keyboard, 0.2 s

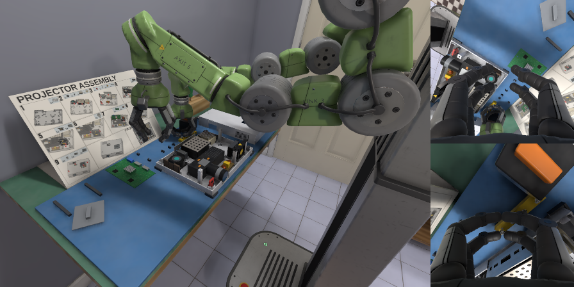R -116 477 810, -1 100 0, 98 1 21, 0, tips 18 -8 130, 18 7 130, -18 10 131, -18 -10 131. L -152 314 531, 0 100 0, -100 0 0, 28, tips 19 22 146, 18 -22 146, -18 -22 146, -18 22 146. Base. Camera 506, 3 53 85, 100 -6 0

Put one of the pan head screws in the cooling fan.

R> d1 r9 L> x1
